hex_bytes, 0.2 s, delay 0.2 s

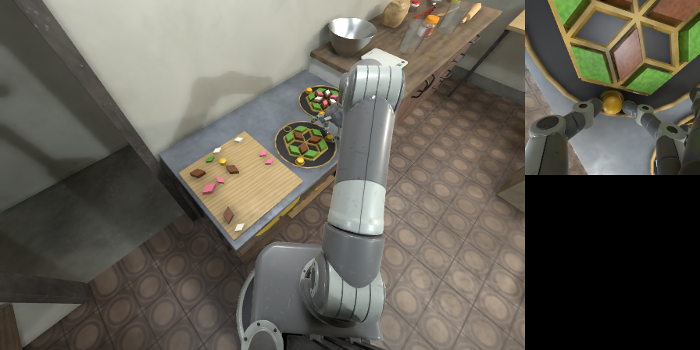R 329 747 703, -2 100 4, -41 -4 91, 29, tips 0 -27 176, 30 113 166, 0 25 178, -30 113 166. Camera 783, 0 84 54, 100 0 0

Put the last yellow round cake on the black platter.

8EB8356E07FE7FD82CB4F8007EE8008008547C280081E8008008537BC
